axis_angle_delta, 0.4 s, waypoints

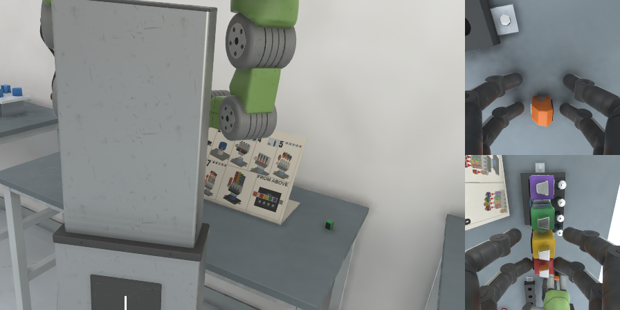R 478 85 994, -2 3 -100, -92 38 3, 43, tips 19 -30 146, 18 30 147, -18 19 145, -18 -19 145. L 539 321 778, 0 0 -100, -55 -83 0, 42, tips 18 29 146, 18 -29 146, -18 -29 146, -18 28 146. Base. Camera -805 -215 1442, 93 6 -35, 9 -99 9

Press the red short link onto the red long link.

right position: 0.0 -0.2 1.9; rotation: 0.95 0.16 -0.28 0.1; gripper: 4.2; thumb: 0.0 0.1 0.0; index: 0.0 0.0 0.0; middle: 0.0 0.0 0.0; ring: 0.0 -0.1 0.0
left position: 0.0 0.0 0.0; rotation: 0.96 -0.20 -0.21 0.1; gripper: 4.3; thumb: 0.0 0.1 0.0; index: 0.0 0.0 0.0; middle: 0.0 0.0 0.0; ring: 0.0 0.0 0.0
base: 0.0 0.0 0.0
